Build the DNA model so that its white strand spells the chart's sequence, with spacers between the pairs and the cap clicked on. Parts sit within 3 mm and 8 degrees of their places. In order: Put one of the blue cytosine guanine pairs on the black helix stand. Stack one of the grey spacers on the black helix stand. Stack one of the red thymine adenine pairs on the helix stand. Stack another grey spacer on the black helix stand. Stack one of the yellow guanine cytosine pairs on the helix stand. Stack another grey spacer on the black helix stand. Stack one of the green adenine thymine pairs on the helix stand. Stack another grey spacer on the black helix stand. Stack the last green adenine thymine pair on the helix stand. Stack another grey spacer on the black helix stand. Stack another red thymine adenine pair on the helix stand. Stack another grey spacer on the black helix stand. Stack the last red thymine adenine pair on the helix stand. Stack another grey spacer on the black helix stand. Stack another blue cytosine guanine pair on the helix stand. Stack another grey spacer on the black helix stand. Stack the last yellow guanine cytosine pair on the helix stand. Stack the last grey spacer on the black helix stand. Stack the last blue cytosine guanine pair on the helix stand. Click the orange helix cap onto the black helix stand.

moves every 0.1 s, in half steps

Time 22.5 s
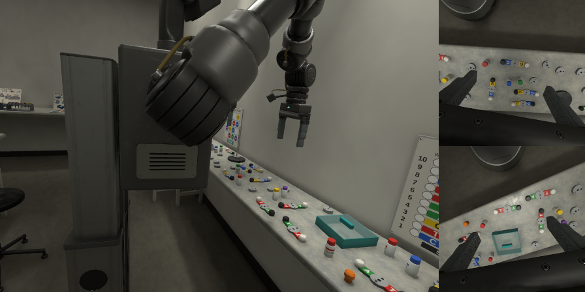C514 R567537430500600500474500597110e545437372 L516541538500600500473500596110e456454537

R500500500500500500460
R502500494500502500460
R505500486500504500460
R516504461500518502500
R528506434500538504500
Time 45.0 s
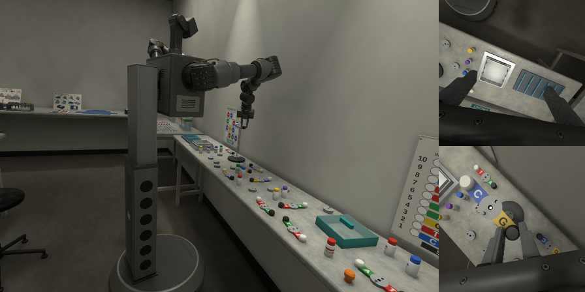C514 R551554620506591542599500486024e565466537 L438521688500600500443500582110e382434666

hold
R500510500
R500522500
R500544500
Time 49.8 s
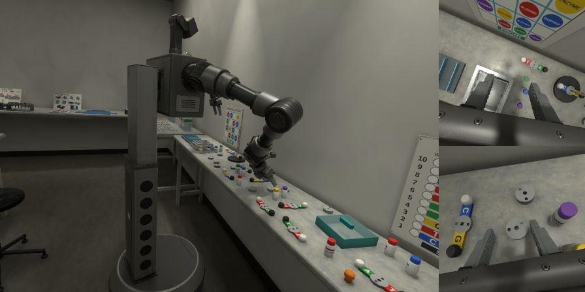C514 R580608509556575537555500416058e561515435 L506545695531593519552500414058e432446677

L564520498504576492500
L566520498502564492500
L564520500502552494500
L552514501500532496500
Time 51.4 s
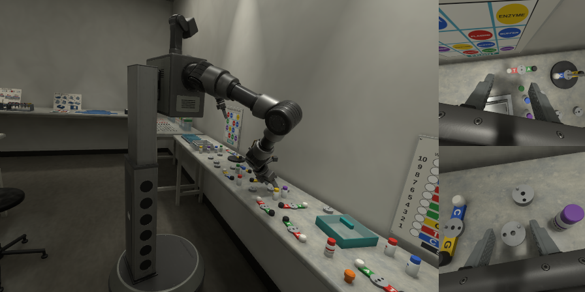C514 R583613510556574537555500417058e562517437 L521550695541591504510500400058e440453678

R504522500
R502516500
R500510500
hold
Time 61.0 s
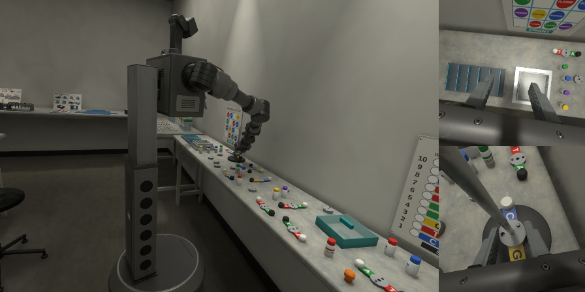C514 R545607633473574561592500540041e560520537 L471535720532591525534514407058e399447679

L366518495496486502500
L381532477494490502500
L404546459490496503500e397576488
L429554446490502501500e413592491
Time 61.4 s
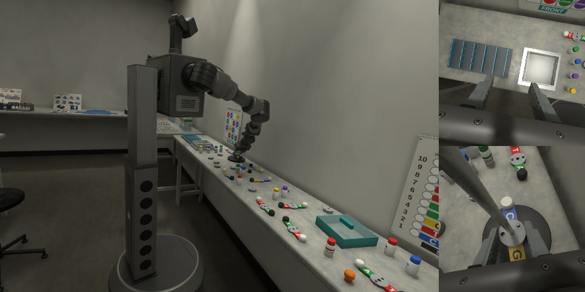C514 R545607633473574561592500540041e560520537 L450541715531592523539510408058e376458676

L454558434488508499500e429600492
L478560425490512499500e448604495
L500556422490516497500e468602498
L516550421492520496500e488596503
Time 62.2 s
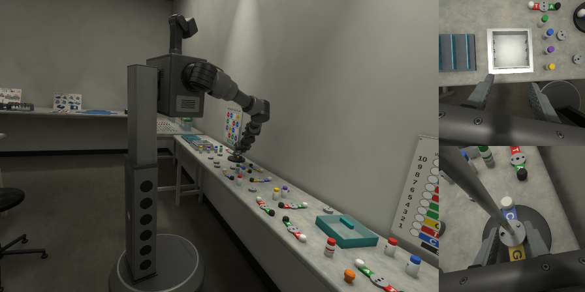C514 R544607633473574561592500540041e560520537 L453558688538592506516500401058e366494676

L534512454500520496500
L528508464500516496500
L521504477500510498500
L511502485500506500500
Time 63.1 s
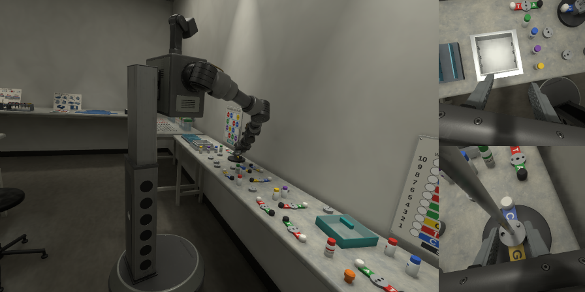C514 R545607633473574561592500540045e560520537 L458560681540591502505500400058e371503677

hold
R500500500
R500496498 L502502500e498498500
R503486490 L510508501e510506503
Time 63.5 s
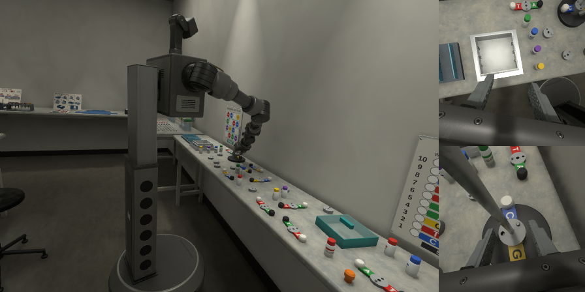C514 R545607632473574561592500540055e560520537 L458560681540591502505500400058e371503677

R511472475 L526518507e522524507
R522452455500502500500 L549532511e547546511
R533442436498508500503 L571544514500500500484e569552516
R549442415496520498500 L587552517e581550518
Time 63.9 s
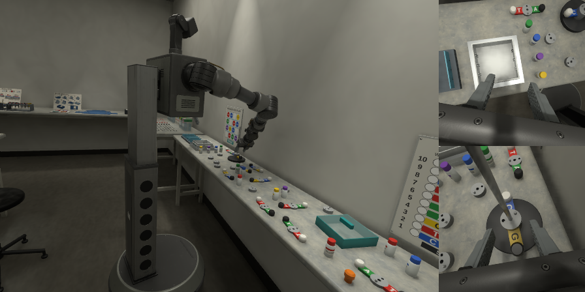C514 R549598623476575562593500537058e567513529 L468567684540591502505499400048e379510679

R561456400494534498500 L595556521e589536519
R570470390492546498500e548466391 L597558523e591526517
R572482390492550500500e536474396 L599558523e591518515
R574490388492552500500e529478400 L599558523
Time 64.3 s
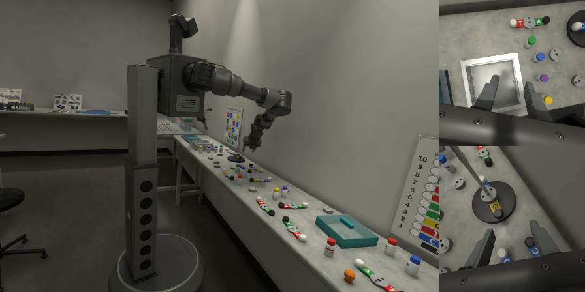C514 R562593603495578562600500508058e577506509 L486578688540592502505499400042e396516682

R574494388492552500500 L599560523
R574496388490552501500 L599558521
R574494384490552503500 L601558518
R572492384490552503500 L601558516
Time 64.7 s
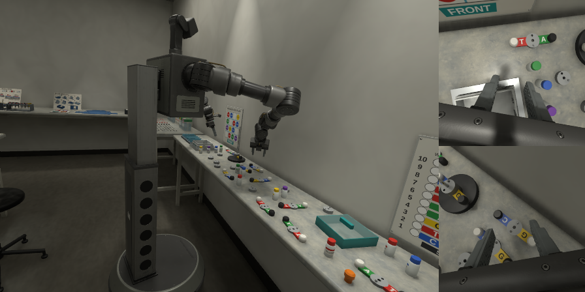C514 R576592581515582556596501473058e580503491 L505589692540592501505499400042e415523681

R570490384492552502500e504476420 L599560513
R570488386492552502500e500472430 L593562511
R570486384492552504500 L585562509
R568486386492548504500 L568556506
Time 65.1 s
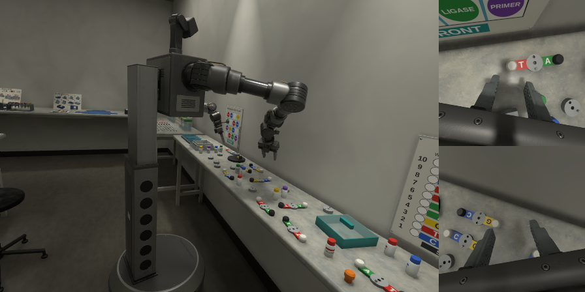C514 R589589559530585544582501442058e580499476 L522601694540592502505500400042e435527676

R562488392492542504500 L550546503
R553490407494528502500 L532534502
R542492428498516502500 L518522501
R529494450 L508510502
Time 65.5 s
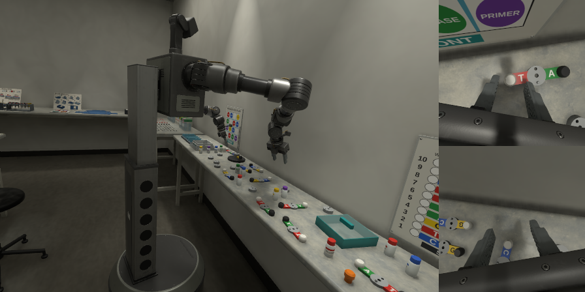C514 R599587542536586536571500429058e578496463 L528607694540591502505500400042e444529672

R518496471500502500500 L502504500
R507498488
hold
hold
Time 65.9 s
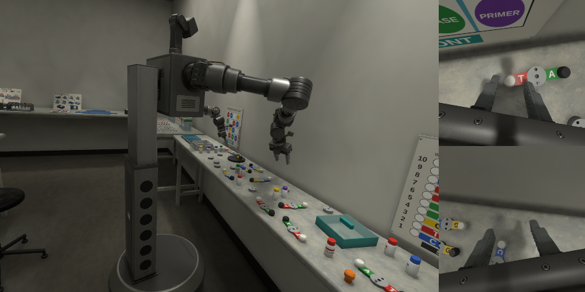C514 R601587539536586536570500429058e577495459 L529607694540591502505500400042e445529672

L504510502
L510522501
L512534501
L508536502500498498500
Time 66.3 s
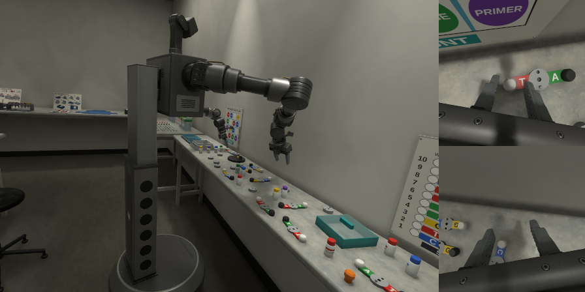C514 R601587539536586536570500429058e577495460 L530611694541591502505500400042e448530670

L504530502
L500522500500500500477
L500510502
hold
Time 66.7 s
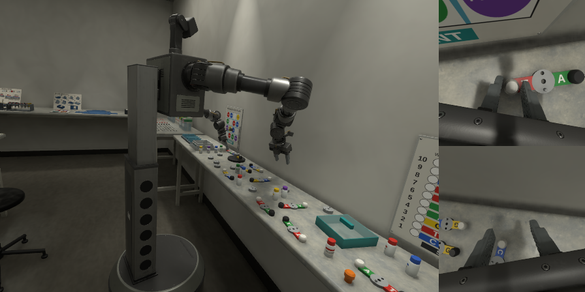C514 R601587540536586536570500429058e577495460 L531615695541591502506500400025e450531668

hold
L500500500
hold
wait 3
L500486500500500500490
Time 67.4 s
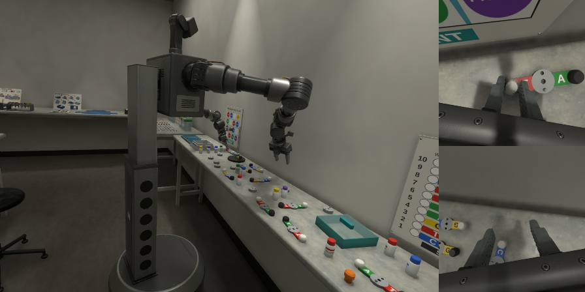C514 R601587540536586536570500429058e577495460 L531615695541591502506500400024e450531668

L500470498
L501444490500498500500
L503424478500494500500
L504404464500488500500
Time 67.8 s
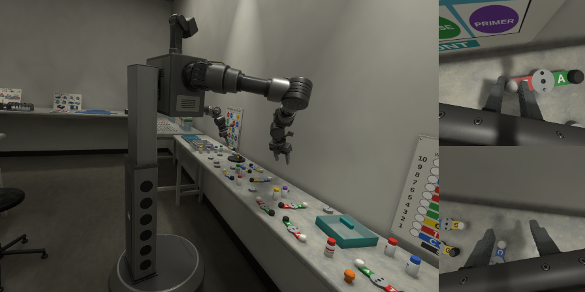C514 R601587540536586536570500429058e577495460 L531604692541591503508500400024e446529671

L505394452500482500500
L509390441500476500500
L509390439500474500500
L510390435500474500500e525452513
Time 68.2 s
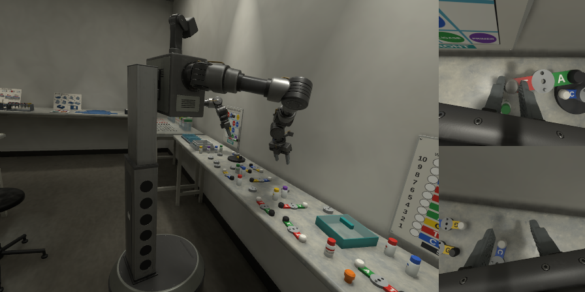C514 R601587540536586536570500429058e577495460 L532583681540591510523501403024e444525674

L510396433498474500500e537426516
R500500500 L510396427498474500500e545408516
L508398423498474500500e551390511
L506402420498472502500e560368503
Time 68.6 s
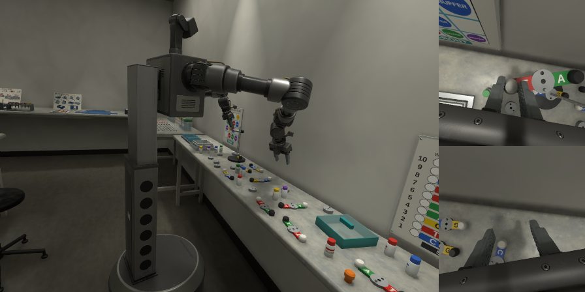C514 R601587540536586536570500429058e577496460 L534564668539591517539500408024e451510677

Re502492504 L503406416498470502500e564350492
Re502492504 L501418408498468502500e573346474
L496432400500468502500e578356454
L492456398500472502500e575376442
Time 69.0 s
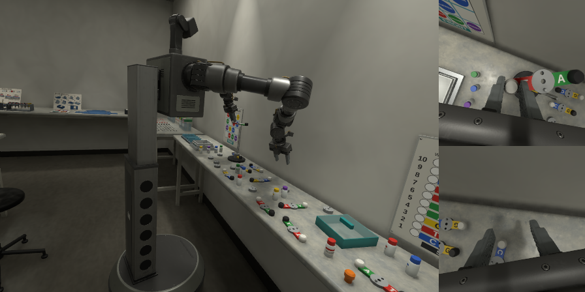C514 R601587540536586536570500429058e577495460 L534549651534591524557500418024e464482673

L490480400500480502500e569400436
L489500414498488502500e555430443
L490508430e543452452
L493510454e528470466
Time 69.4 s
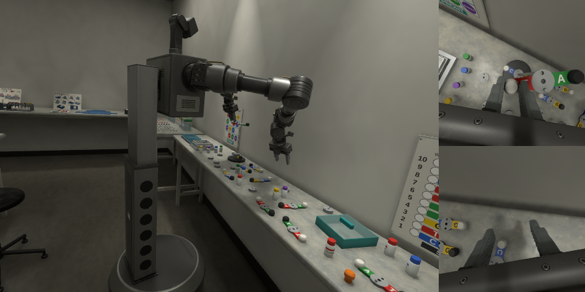C514 R601587539536586536570500429058e577495460 L533549635532591526563500422024e475467662

L496508472e517482479
L497504486e507490490
hold
hold
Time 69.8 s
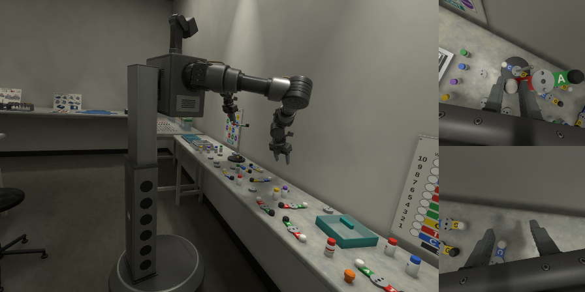C514 R601587540536586536570500429058e577495460 L532550632531591526563500422024e477465659

L500500500
hold
L500500504
L503500512e494492502
L503502522502500498500e490486505
L506502530e488476503
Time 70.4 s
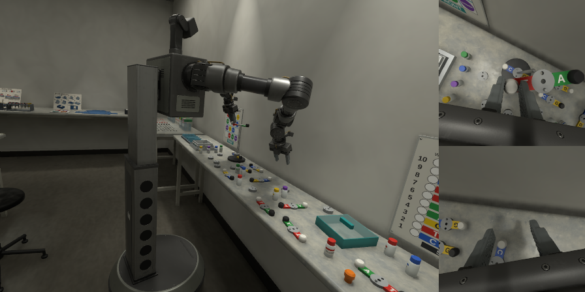C514 R601587540536586536570500429058e577495460 L533550635532591526563500422024e476464660

L506504532e486476505
L506504528e488482505
L503508518e492492504
L502510508
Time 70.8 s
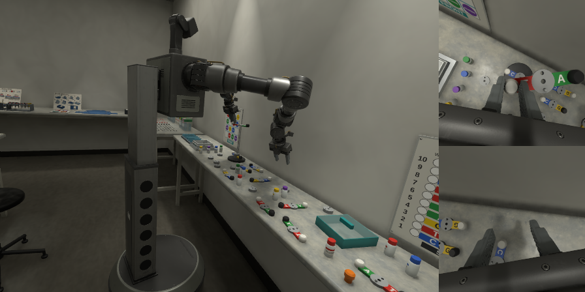C514 R601587540536586536570500429058e577495460 L534551640532591526563500422024e474460660

L500510502
L500508500
L500506500
L500506500
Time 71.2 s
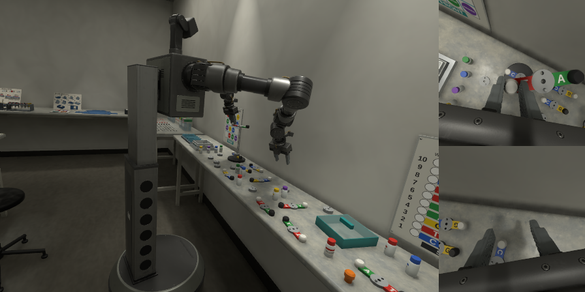C514 R601587540536586536570500429058e577495460 L534553640532591526563500422024e475461660

L500506500500500498500
L500508500
L500508500
hold
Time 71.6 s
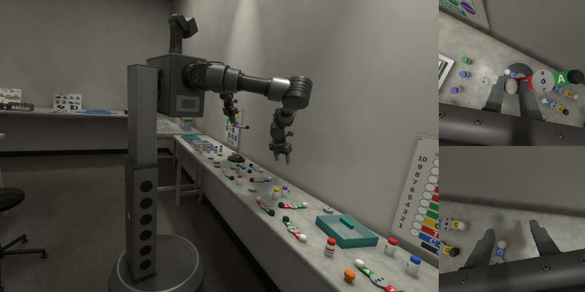C514 R601587540536586536570500429058e577495460 L534554640533591526563500422024e475463661

hold
hold
L500510500
L500524502
L500548502
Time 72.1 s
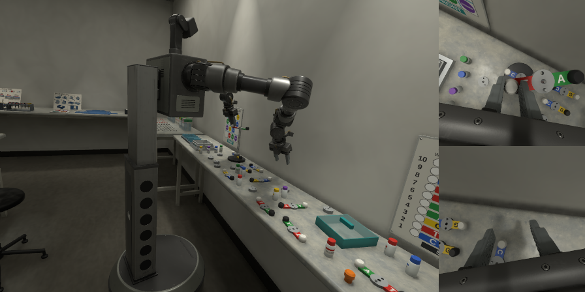C514 R601587539536586536570500429058e577495460 L534557640533591526563500422024e475464661

L500570502
L500596500
L502614500e522582495
L500624500
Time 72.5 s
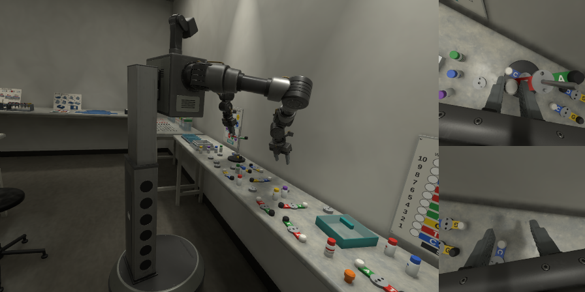C514 R601587540536586536570500429058e577495460 L534576640533591527563500422024e478477661

L500622500
L500610500
L500596500
L500570500
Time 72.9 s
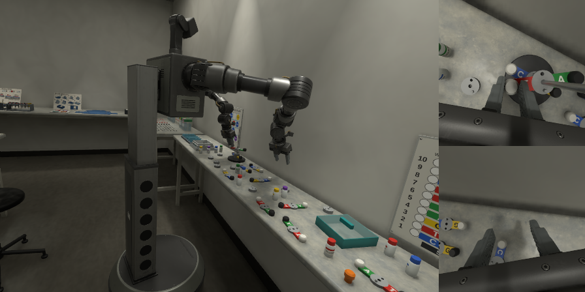C514 R601587540536586536570500429058e577495460 L534597640533591527563500422024e480493660

L500548500
L500526498
L500516498
L500510500
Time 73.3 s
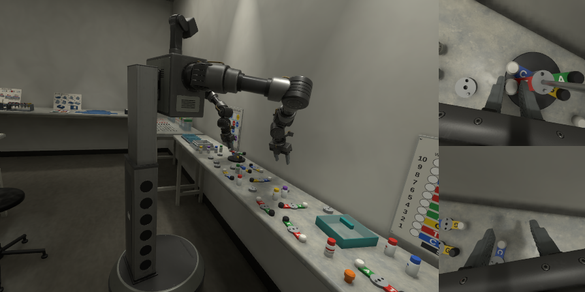C514 R601587540536586536570500429058e577495460 L534602640533591527563500422024e480499659

L500508500
L500504500
hold
hold
L500502500500500502515
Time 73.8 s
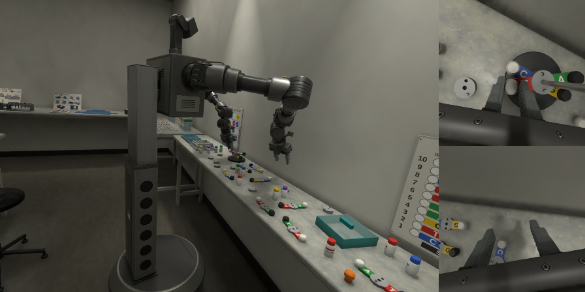C514 R601587540536586536570500429058e577495460 L534603640533591526563500422024e480499659

hold
hold
hold
L498494498e504490498
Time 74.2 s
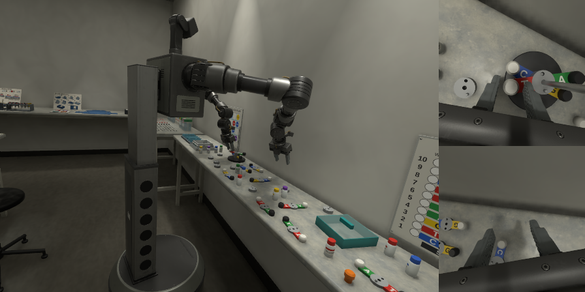C514 R601587540536586536570500429058e577495460 L534603640532591526563500422039e480500658

L494482494
L487468491
L479458491
L466462500502498498500
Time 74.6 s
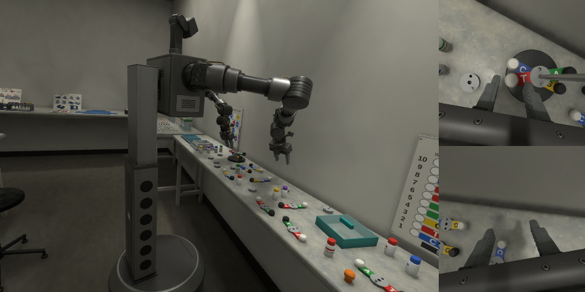C514 R601587540536586536570500429058e577495460 L531597638533591527563500422039e480495659

L449480517506496494500
L438510536513494483500e458526536
L433538550523488475500e452568535
L439556547526486470519e451598523
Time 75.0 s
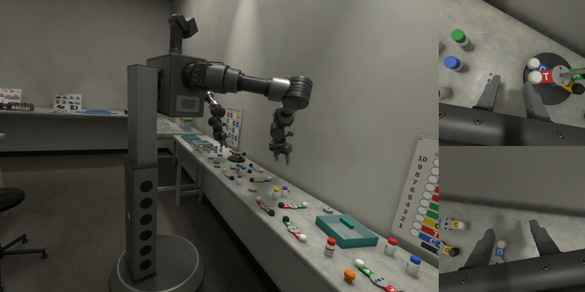C514 R601587540536586536570500429058e577495460 L520599645541583537567500426039e473499665

L450556537525488475500e455598513
L465546524517492483500
L477532513510496491500
L486518507504498496500
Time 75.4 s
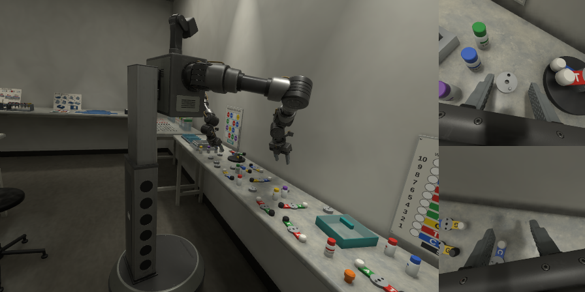C514 R601587540536586536570500429058e577495460 L513607650547574547571500429058e467513667

L492508502
hold
hold
hold
L499502488500504500500
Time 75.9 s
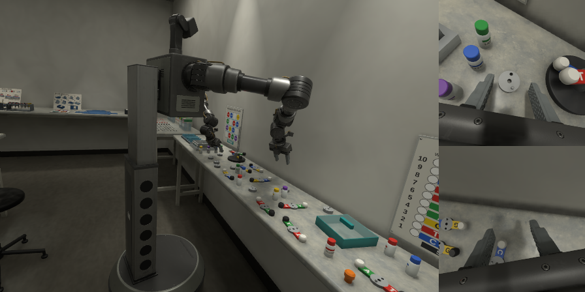C514 R601587540536586536570500429058e577495460 L513608650547574548571500429058e466513667

L498502472500508500500
L495502452502524498500e510490497
L494500436502540498500e532458490
L493498440502544498500e528450494
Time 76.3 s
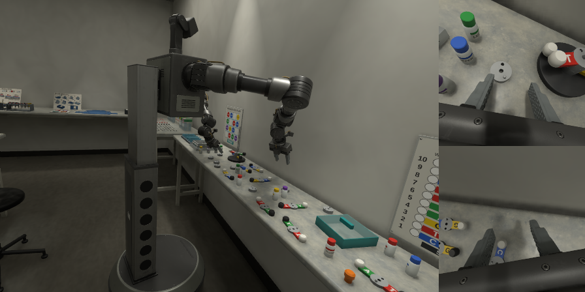C514 R601587540536586536570500429058e577495460 L512609642554573541560500420058e469511666

L493496450502540498500e491478515
L496496464500532498500e444518535
L496496472500530498500e430540536
L498494472500530496500e439540525
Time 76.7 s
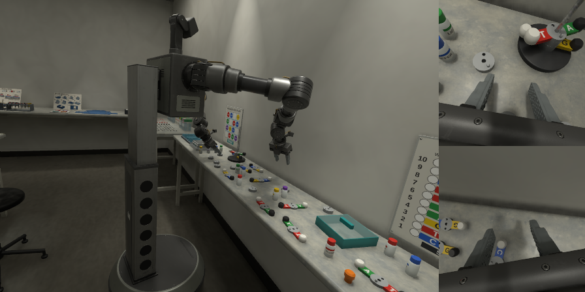C514 R601587540536586536570500429058e577495460 L511608634563573528540500409058e462512670

L498494462502536496500e455536515
L501492440502552494500e457532512
L500492420502568492500e449532515
L497492408500578492500e443524519
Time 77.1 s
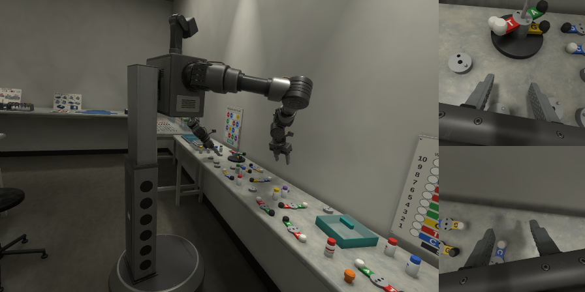C514 R601587539536586536570500429058e577495460 L511607623570571507510501400058e453518673

L495494406498580492500e447516519
L495494406498580492500e459510514
L493498404498582492500e472510508
L493498408498580494500e486510501
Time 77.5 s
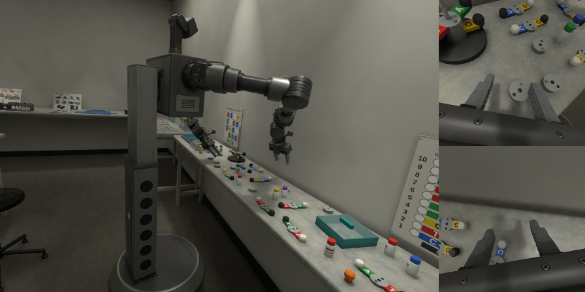C514 R601587540536586536570500429058e577495460 L510606605568567470459501409058e446521675

L491504414496572496500e498514494
L490506422496560498500e509520487
L490510432496544498500e517522483
L493510450498526500500e517520483
